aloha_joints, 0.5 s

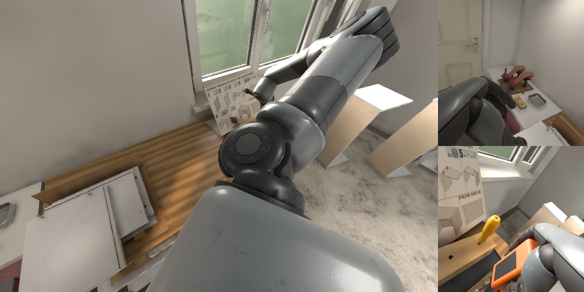R joints 70 131 -122 86 -107 42 -83, 156 -775 970, 4 -4 -100, -35 -94 2, 34, tips 3 23 121, 26 70 125, 6 77 125, -14 68 121. L joints 74 93 -68 138 -136 65 -38, 522 168 1137, 52 -48 -71, -68 -74 0, 49, tips 17 -14 124, 27 -80 125, 6 -80 125, -16 -81 121. Torso joints 730. Base. Head -64 49. Camera 84 -71 1486, 28 -59 -76, -90 -43 0
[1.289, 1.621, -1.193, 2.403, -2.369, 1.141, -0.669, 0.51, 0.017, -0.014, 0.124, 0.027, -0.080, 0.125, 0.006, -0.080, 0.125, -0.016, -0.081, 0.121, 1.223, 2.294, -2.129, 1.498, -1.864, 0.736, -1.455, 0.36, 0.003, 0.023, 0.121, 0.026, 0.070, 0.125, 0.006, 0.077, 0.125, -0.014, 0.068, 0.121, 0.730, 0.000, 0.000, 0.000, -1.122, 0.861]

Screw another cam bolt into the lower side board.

[1.289, 1.622, -1.193, 2.403, -2.370, 1.139, -0.668, 0.51, 0.017, -0.014, 0.124, 0.026, -0.080, 0.125, 0.006, -0.080, 0.125, -0.016, -0.081, 0.121, 1.221, 2.272, -2.144, 1.482, -1.860, 0.723, -1.444, 0.20, 0.012, 0.054, 0.111, 0.024, 0.050, 0.118, 0.006, 0.063, 0.121, -0.014, 0.066, 0.120, 0.730, 0.000, 0.000, 0.000, -1.121, 0.860]
